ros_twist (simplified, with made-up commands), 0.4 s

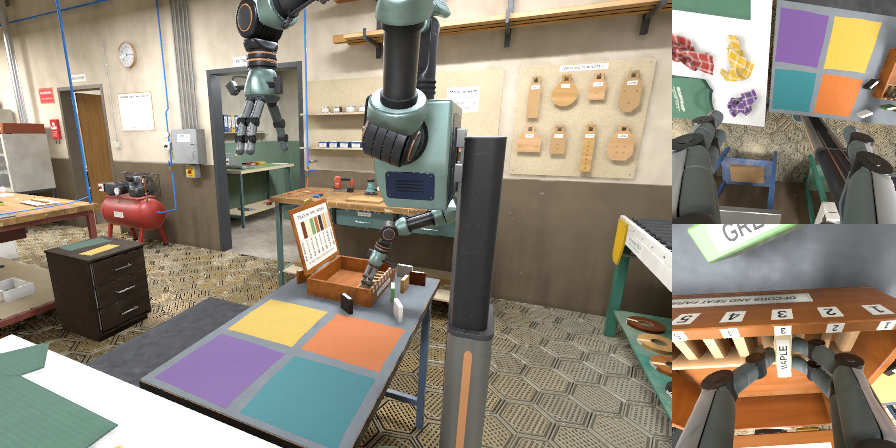R 293 -365 863, 34 1 -94, 5 100 2, 14, tips 0 -17 146, 12 15 147, -12 15 147. L 314 327 1432, 0 0 -100, 0 -100 0, 126, tips 0 75 145, 12 -74 147, -12 -74 147. Base. Camera -113 1004 1458, 36 -90 -24, -93 -37 0

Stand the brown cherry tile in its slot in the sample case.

right_twist: {linear: {x: -0.001, y: 0.000, z: 0.079}, angular: {x: 0.00, y: 0.00, z: 0.00}}
right_gripper: {position: 0.024}
right_thumb: {thumb_x: 0.000, thumb_y: -0.013, thumb_z: 0.001}
right_index: {index_x: 0.000, index_y: 0.013, index_z: 0.000}
right_middle: {middle_x: 0.000, middle_y: 0.013, middle_z: 0.000}
left_twist: {linear: {x: -0.002, y: 0.000, z: 0.000}, angular: {x: 0.00, y: 0.00, z: 0.00}}
left_gripper: {position: 0.126}
left_thumb: {thumb_x: 0.000, thumb_y: 0.000, thumb_z: 0.000}
left_index: {index_x: 0.000, index_y: 0.000, index_z: 0.000}
left_middle: {middle_x: 0.000, middle_y: 0.000, middle_z: 0.000}
cmd_vel: {linear: {x: 0.000, y: 0.000}, angular: {z: 0.000}}
